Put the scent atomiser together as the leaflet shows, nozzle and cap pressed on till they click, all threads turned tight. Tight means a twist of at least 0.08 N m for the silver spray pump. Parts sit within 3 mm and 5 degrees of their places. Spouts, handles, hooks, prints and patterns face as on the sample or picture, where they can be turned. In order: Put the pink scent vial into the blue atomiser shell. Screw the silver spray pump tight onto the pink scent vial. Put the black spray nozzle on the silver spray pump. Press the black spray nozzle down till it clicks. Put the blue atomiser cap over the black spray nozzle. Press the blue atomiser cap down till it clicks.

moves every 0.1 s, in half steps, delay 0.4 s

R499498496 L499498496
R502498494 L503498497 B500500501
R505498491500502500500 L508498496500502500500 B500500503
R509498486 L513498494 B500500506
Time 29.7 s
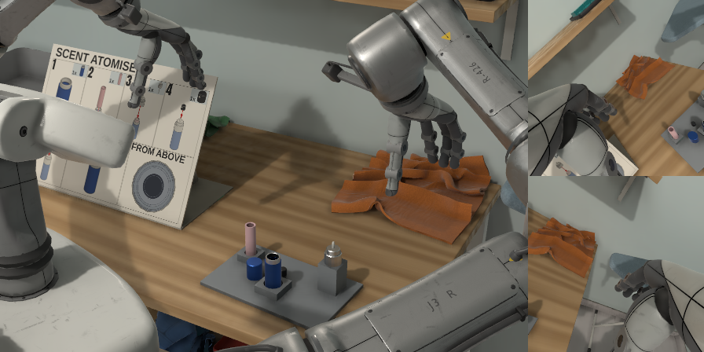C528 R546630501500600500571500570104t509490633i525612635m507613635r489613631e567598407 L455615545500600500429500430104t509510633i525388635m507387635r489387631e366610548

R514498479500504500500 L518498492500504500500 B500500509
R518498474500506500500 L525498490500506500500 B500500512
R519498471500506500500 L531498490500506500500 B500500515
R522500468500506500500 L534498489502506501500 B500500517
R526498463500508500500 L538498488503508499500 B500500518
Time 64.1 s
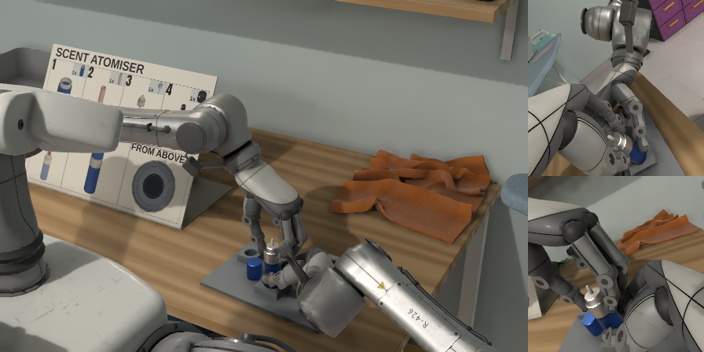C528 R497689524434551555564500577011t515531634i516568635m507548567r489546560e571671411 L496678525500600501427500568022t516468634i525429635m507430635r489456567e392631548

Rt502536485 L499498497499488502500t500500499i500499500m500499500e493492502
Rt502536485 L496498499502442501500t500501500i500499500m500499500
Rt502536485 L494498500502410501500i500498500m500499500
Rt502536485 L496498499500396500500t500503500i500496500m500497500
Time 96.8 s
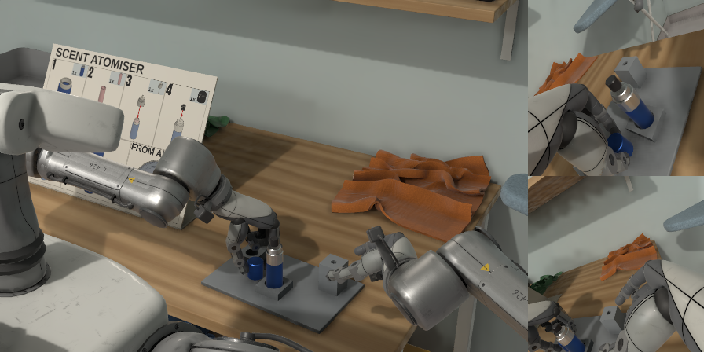C528 R524668501433551554563500577039t512513634i516589635m507547580r489543571e581636377 L488692534500600500406500467010t516468634i517430635m507453577r489457569e377639547

L503404491500506500500t502474490m500500497r500499497
L511408483500506500500t502474490m500500497r500499497
L525432466500506500500t502474490m500500497
L537460456499506502500t502474490m500499497r500499498
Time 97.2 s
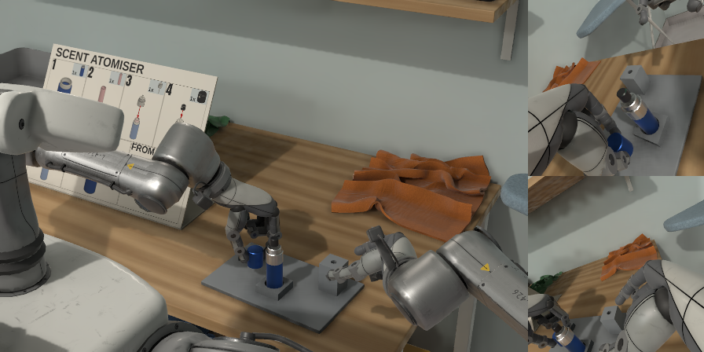C528 R524668502433551554563500577039t512513634i516589635m507547580r489543571e581636377 L488681534500600500405500469010t516468634i517430635m507453573r489456565e377629548

L533486461499506502500t502474491r500499499
L520502473500504500500t502474491r500498499
L507504488t502474491r500499499
Lt502474490
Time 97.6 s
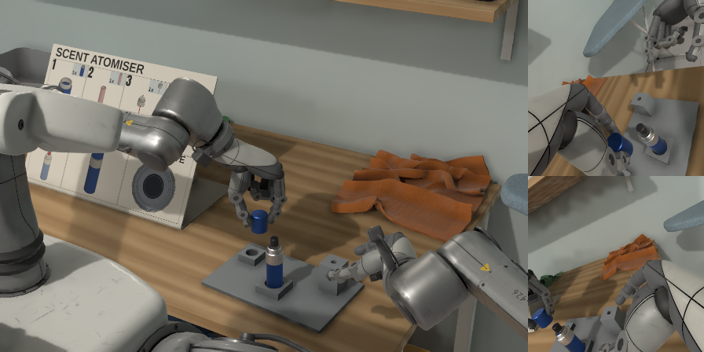C528 R524668501433551555563500577039t512513634i516589635m507547580r489543571e581636377 L493665529500600500404500473010t516467633i517430635m507453570r489455562e384619547

L496500499t502474490
Lt502474490
Lt502474491
Lt502474491
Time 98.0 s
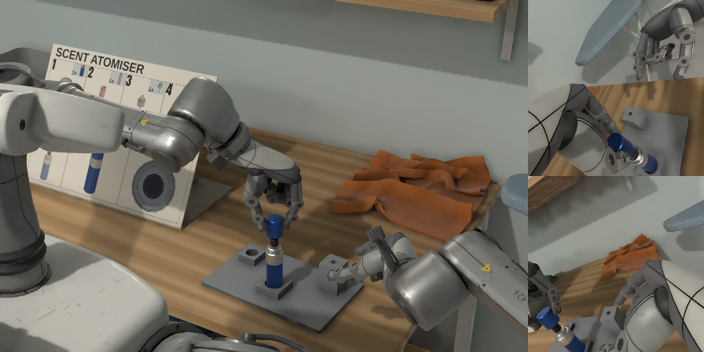C528 R524668501433551554563500577039t512513634i516589635m507547580r489543571e581636378 L497665524499600500403499476010t516468634i517430635m507452568r489453560e388620547

L496500499501500498500t502474491
L495504496500500494500t502474491
L495510496t502474490
L496518499t501474490
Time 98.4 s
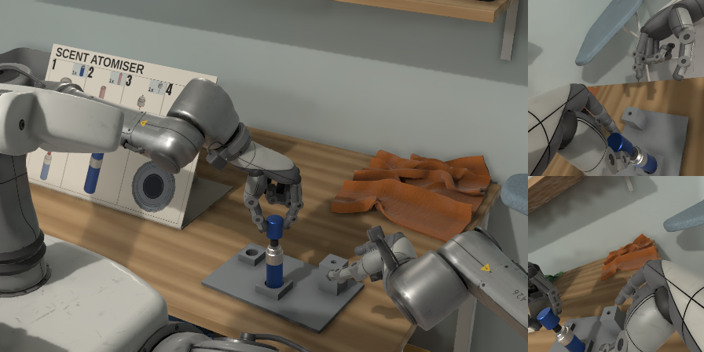C528 R524668501433551555563500577039t512513634i516589635m507547580r489543571e581636377 L497665524500600500403500476010t516467634i517430635m507452568r489453560e387620547

L498520499t501474490e502512501
L498520499t501474491e502512501
L498516499t501474491e502514501
L496512499t501474491e500510500
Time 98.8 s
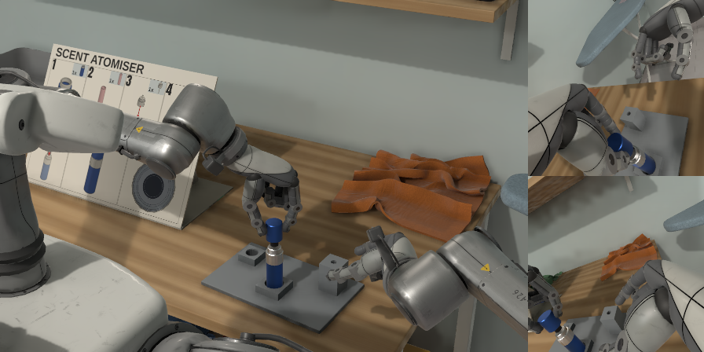C528 R524668501433551554563500577039t512513634i516589635m507547580r489543571e581636377 L496668524502600500403502476010t516467634i517430635m507452568r489453560e386623548

L496508499t501474491e500506500
L498506499t501474490
L498506499t501474490
L498510499t501474490
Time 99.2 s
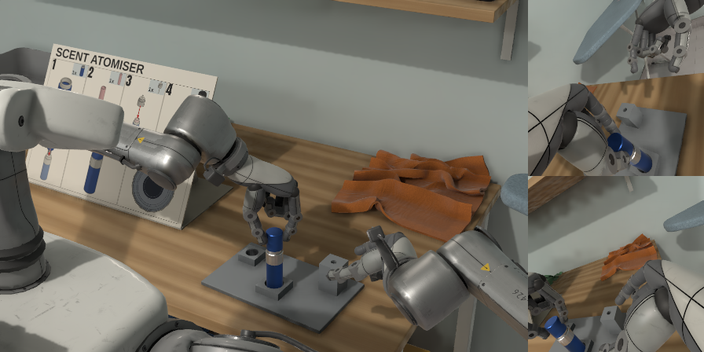C528 R524669501433551554563500577039t512513634i516589635m507547580r489543571e581636377 L496672524502600500403502476010t516468634i517430635m507452568r489453560e386625548

L498512499t501474491
L498514499t501474491
Lt500487496i502514496
Lt500501500i500500501
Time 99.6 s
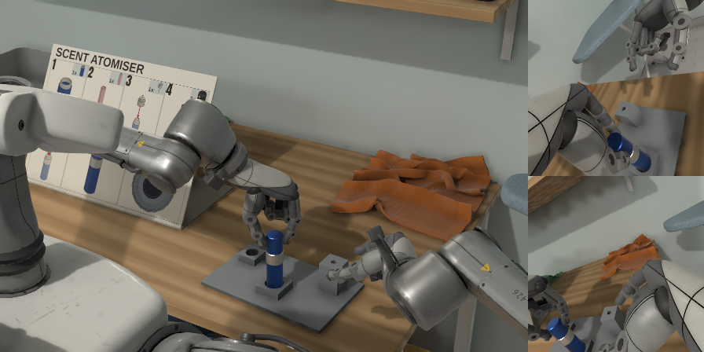C528 R524668501433551555563500577039t512513634i516589635m507547580r489543571e581636377 L497672523503600500403502476010t516467633i517430635m507452568r489453560e386626548

L496506501i500499500
L496502501i500499500
L497494501t500501500i500499499
L498490499i500499500
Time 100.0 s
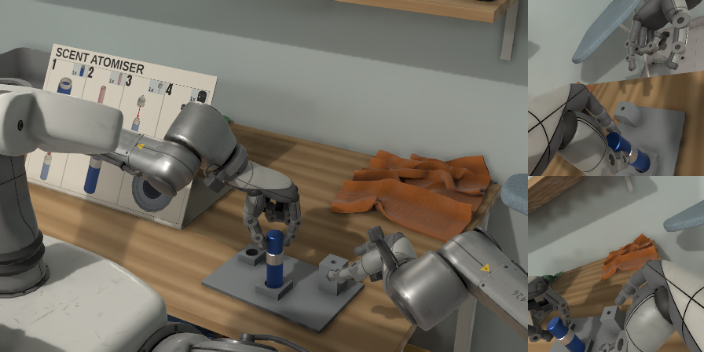C528 R524668501433551555563500577039t512513634i516589635m507547580r489543571e581636378 L497673523502600500403502476012t515468633i516429635m507452568r489453560e386626548

L496482499t499503500i500497500
L496468499t499508500i500493500m500501504r500502504
L498458499t498510500i500491500m500501506r500503507
L499458497i500494500m500500506r500502508
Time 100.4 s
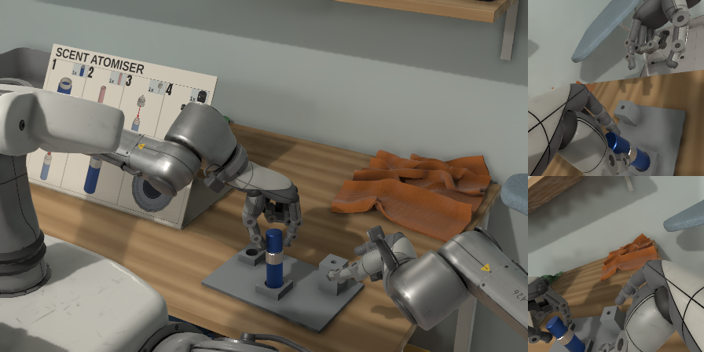C528 R524668501433551554563500577039t512513634i516589635m507547580r489543571e581636377 L497673524502600500403502476014t515470634i516428635m507452568r489453560e386626548

L499466497m500500507r500501506
Li500499500m500500506r500500504
Lr500500503
hold
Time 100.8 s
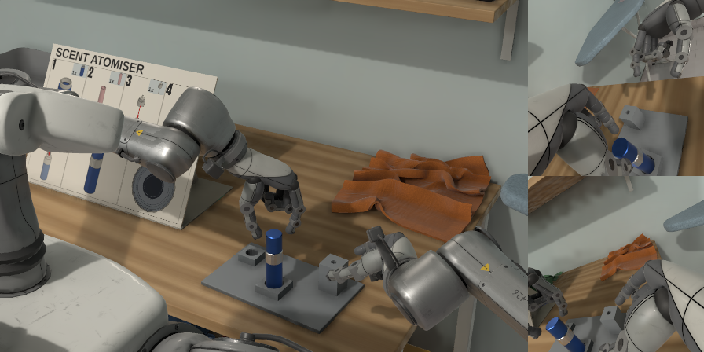C528 R524668501433551555563500577039t512513634i516589635m507547580r489543571e581636377 L496665523502600500403502476027t514479634i516419635m507453573r489456566e386621548

Lm499500501
Lt500497501i500496500m499500502
Lt503481501i501478499m499501517r500501507
Lt508453494i504451489m498470549r499492536
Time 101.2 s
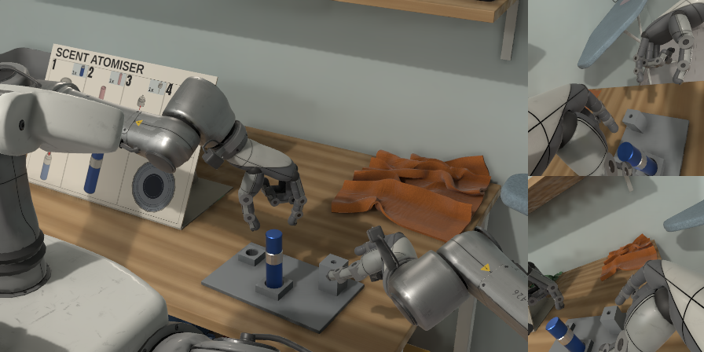C528 R524668501433551554563500577039t512513634i516589635m507547580r489543571e581636377 L496663523502600500403502476028t514480634i516418635m507453579r489456571e386620547

Lt513431478i508442478m497413548r495447558
Lt513435469i509454476m499390517r493399536
Lt510455470i509474481m500414487r493396499
Lt505481483i505488489m501462480r496434475
Lt502493493i503494493m501488490
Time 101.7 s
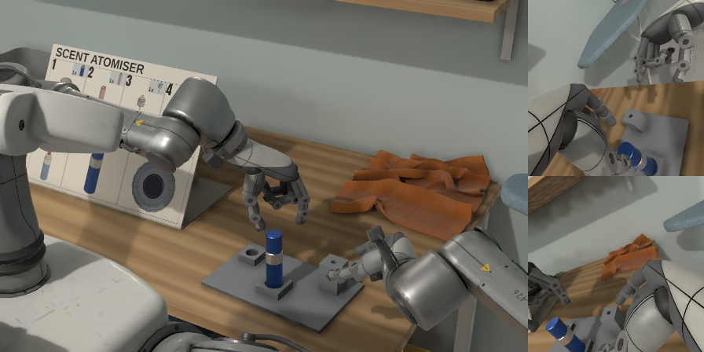C528 R524668501433551554563500577039t512513634i516589635m507547580r489543571e581636377 L496663523502600500403502476024t520440630i520374627m504426629r488449608e386620547

Lt501498498m500493493
L503504499500502494500m500494494
L510518495503506486500i500499499
L517530493504510478500
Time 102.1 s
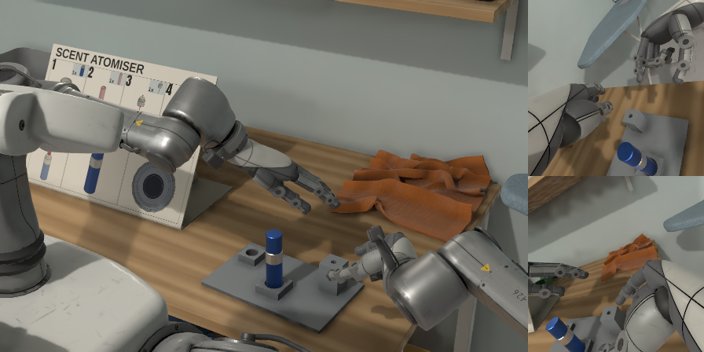C528 R524668501433551554563500577039t512513634i516589635m507547580r489543571e581636377 L496663523502600500403502476037t530397602i528347607m505340616r481345607e386620547

L522538491503514474500
L525542490504514470500
L525544490504514470500
L525544490504514470500
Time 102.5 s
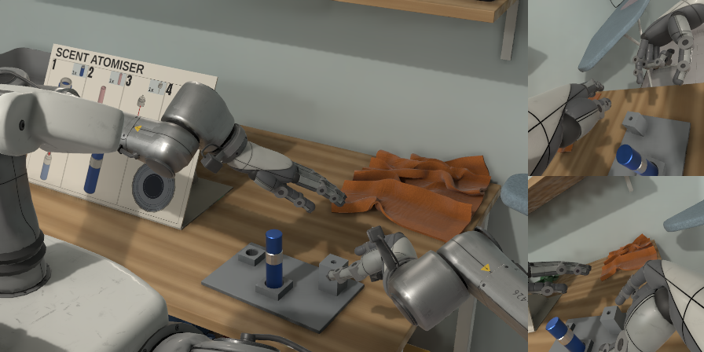C528 R524668501433551554563500577039t512513634i516589635m507547580r489543571e581636377 L499666523509600501403509479040t530396601i529345604m505334610r481344606e385627548

L525544490504514470500
L522544491504512472500e488592479
L515542493502510477500
L510540495501506485500
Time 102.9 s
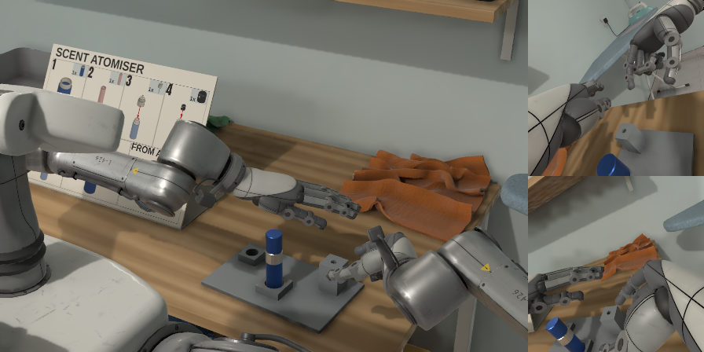C528 R524668501433551554563500577039t512513634i516589635m507547580r489543571e581636377 L506676521533594502406533491040t530395601i529345604m505334610r481344606e382646547

L505534498501502492500
L501524498
L498516499
L498512499
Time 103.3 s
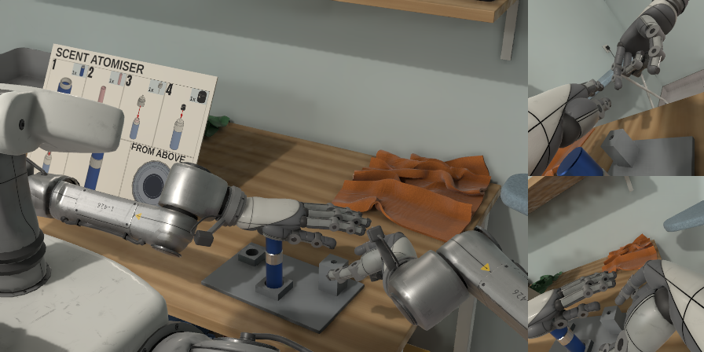C528 R524668501433551554563500577039t512513634i516589635m507547580r489543571e581636377 L511684519547588501412547498040t530396601i529345604m505334610r481344606e380663542

L498512499
L498516499
L498520499
L498524499
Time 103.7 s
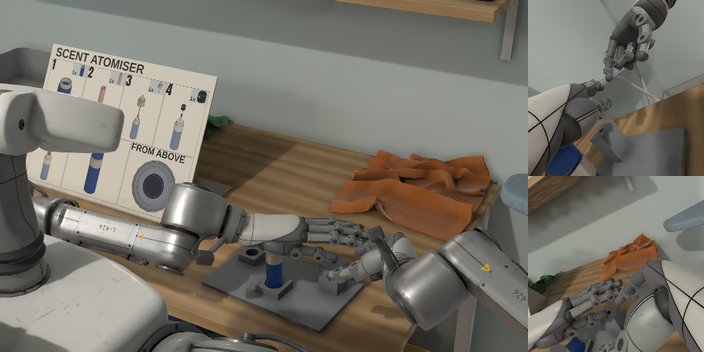C528 R524668501433551554563500577039t512513634i516589635m507547580r489543571e581636377 L512689519549587501413549499040t530396601i529345604m505334610r481344606e380667540

L499528502
L499528502
hold
L500526500496500494500
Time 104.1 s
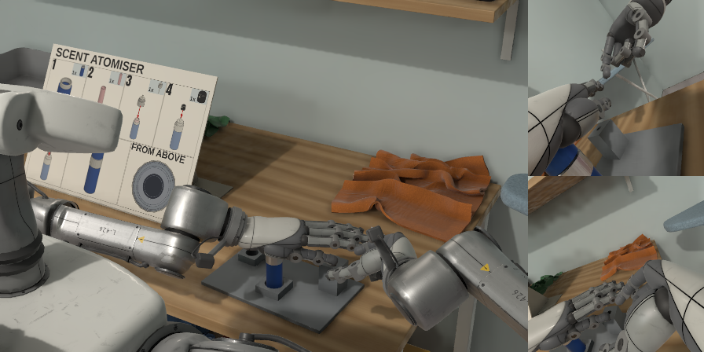C528 R524668501433551555563500577039t512513634i516589635m507547580r489543571e581636378 L511690519547588502412547500040t530396601i529345604m505334610r481344606e380667541

hold
hold
L502504501
L503480499
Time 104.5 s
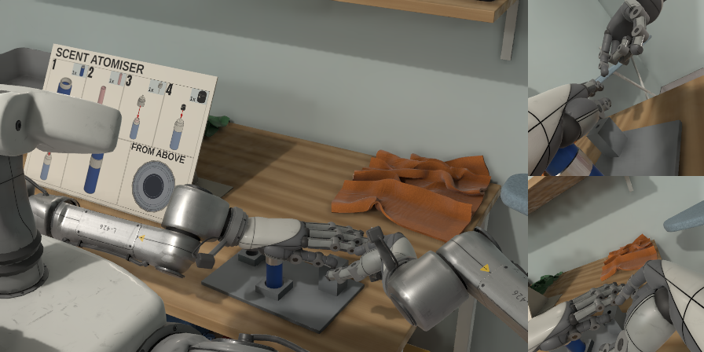C528 R524668501433551555563500577039t512513634i516589635m507547580r489543571e581636378 L511691519546589502411546500040t530396601i529345604m505334610r481344606e381665541

L505444491
L509410482
L515398469e534438518
L522402461
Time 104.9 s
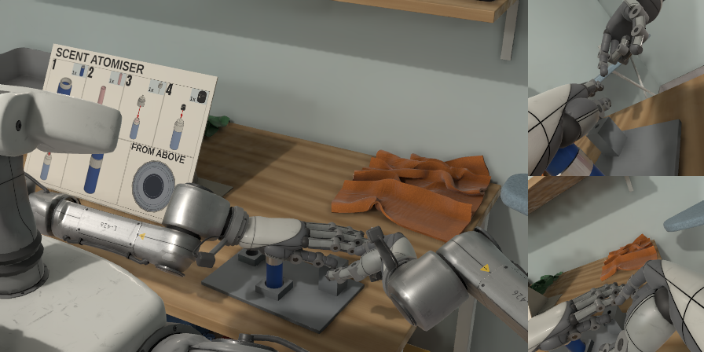C528 R524669502433551554563500577039t512513634i516589635m507547580r489543571e581636378 L512689519546589501411546500040t530396601i529345604m505334610r481344606e381665542

L523406459
L522414461
L515434469
L509456480
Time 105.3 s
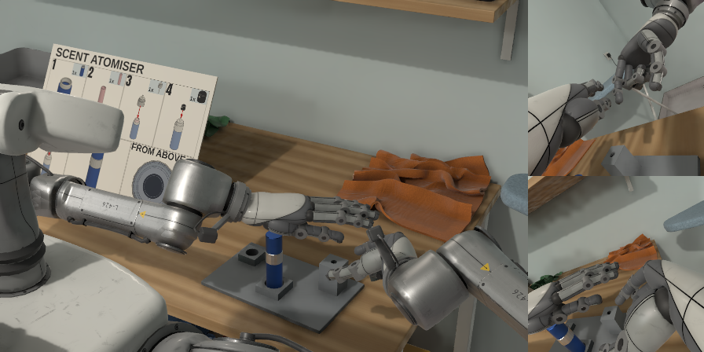C528 R524668501433551555563500577039t512513634i516589635m507547580r489543571e581636377 L515672515548588501412548499040t530396601i529345604m505334610r481344606e387653545

L503478491
hold
hold
hold
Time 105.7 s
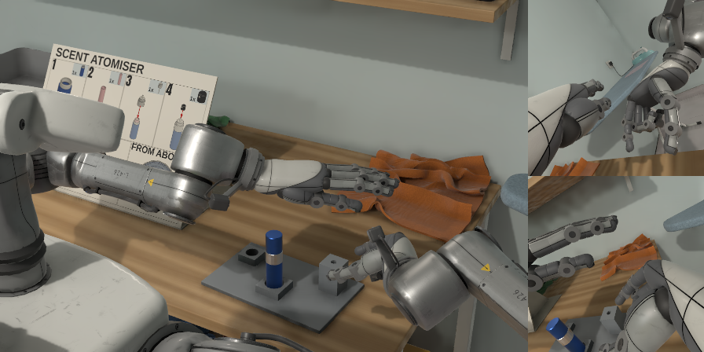C528 R524668501433551555563500577039t512513634i516589635m507547580r489543571e581636377 L519655507548588501412548499040t530396601i529345604m505334610r481344606e396644546

hold
hold
hold
hold
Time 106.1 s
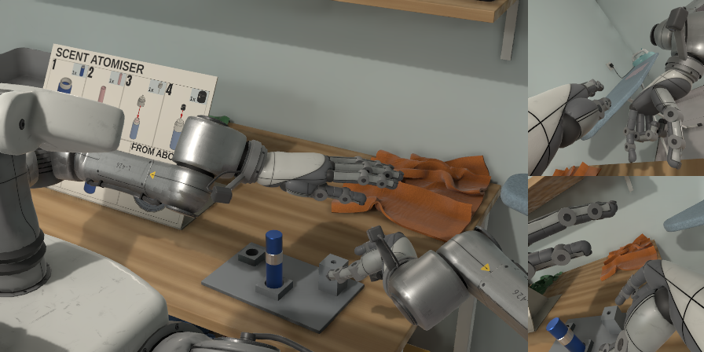C528 R524668501433551554563500577039t512513634i516589635m507547580r489543571e581636378 L520654507548588501412548499040t530396601i529345604m505334610r481344606e396643546

hold
hold
hold
hold
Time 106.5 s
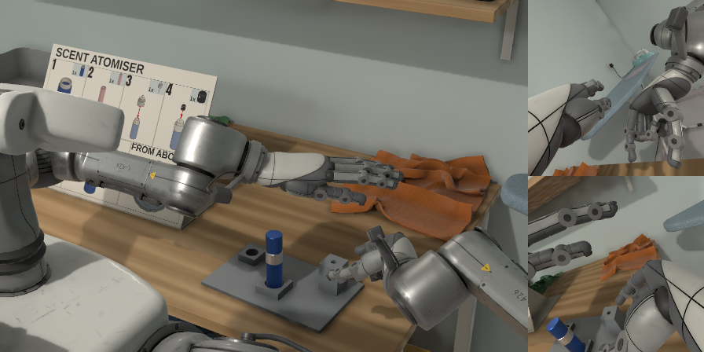C528 R524668501433551555563500577039t512513634i516589635m507547580r489543571e581636377 L520654507548588501412548499040t530396601i529345604m505334610r481344606e396643546

hold
hold
hold
hold
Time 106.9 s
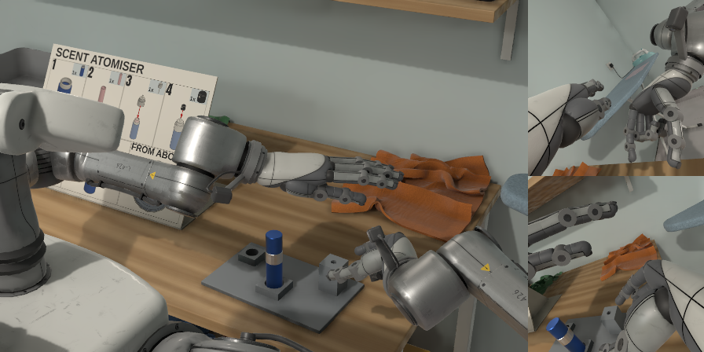C528 R524668501433551555563500577039t512513634i516589635m507547580r489543571e581636377 L520654507548588501412548499040t530396601i529345604m505334610r481344606e396643546

done
